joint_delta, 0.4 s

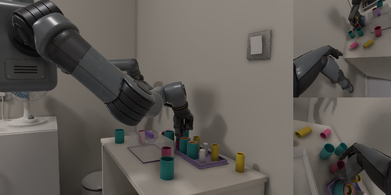R joints 34 39 -48 96 37 -56 25, 620 -97 58, 0 1 -100, 88 48 0, 20, tips 17 20 124, 25 67 126, 6 44 75, -13 40 67. L joints 49 59 -42 77 98 -64 -43, 659 283 150, 0 1 -100, -50 87 1, 96, tips 17 13 122, 29 -106 123, 6 -107 125, -18 -107 121. Torso joints 670. Camera 26 -845 319, 49 87 -10, 87 -49 1

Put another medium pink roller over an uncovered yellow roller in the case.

R508510509518517482495484t501511498i499489496m500500497r500500497
